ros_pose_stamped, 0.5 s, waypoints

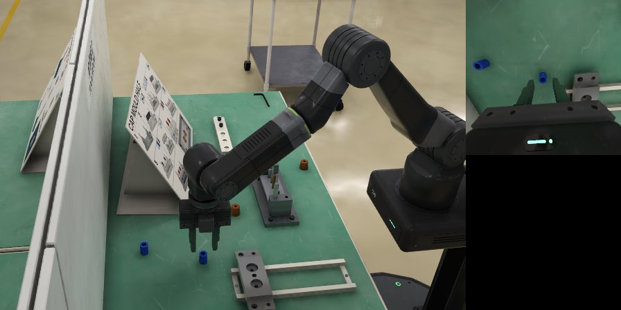R 677 134 54, 0 0 -100, -100 1 0, 38. Base. Camera 797 1026 917, -16 -81 -56, -99 17 4
pose: {position: {x: 0.6767, y: 0.1344, z: 0.0542}, orientation: {x: -0.702, y: 0.712, z: 0.001, w: 0.000}}
gripper: {position: 0.0379}
base: {forward: 0.0000, left: 0.0000, turn_left: 0.000}

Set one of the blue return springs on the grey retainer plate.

pose: {position: {x: 0.6786, y: 0.1344, z: 0.0223}, orientation: {x: -0.702, y: 0.712, z: 0.001, w: 0.001}}
base: {forward: 0.0000, left: -0.0001, turn_left: 0.000}
